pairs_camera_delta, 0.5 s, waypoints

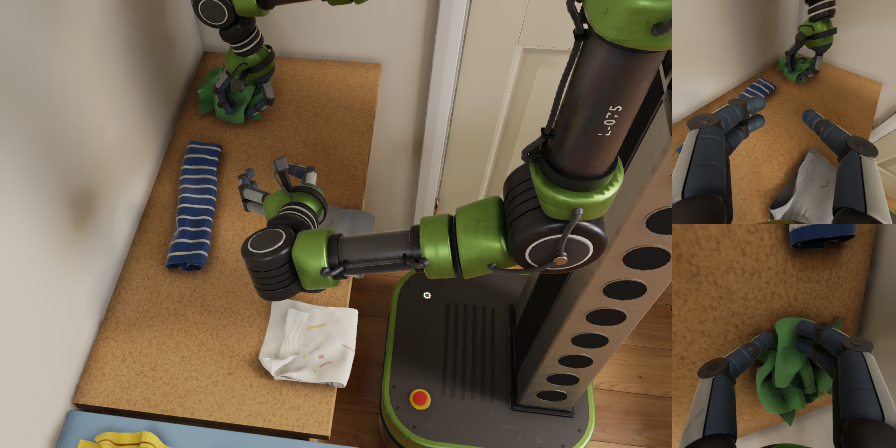R -185 -229 1269, -26 59 77, -96 -25 -13, 25, tips 0 -21 145, 12 22 146, -12 20 147. L -106 -77 1027, -41 -46 79, 90 -36 26, 40, tips 0 29 146, 12 -28 146, -12 -28 147. Base. Camera 1697, -3 -57 -82

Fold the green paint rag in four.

R: position x=+0 y=+0 z=+0 rotation rx=+0.1 ry=-0.2 rz=+0.2 grip=-15 thumb thumb_x=+0 thumb_y=+8 thumb_z=+0 index index_x=+0 index_y=-7 index_z=+0 middle middle_x=+0 middle_y=-9 middle_z=+0 | L: position x=+0 y=+0 z=+1 grip=-1 thumb thumb_x=+0 thumb_y=+0 thumb_z=+0 index index_x=+0 index_y=+0 index_z=+0 middle middle_x=+0 middle_y=-1 middle_z=+0 | base forward=+0 left=+0 turn_left=+0.0
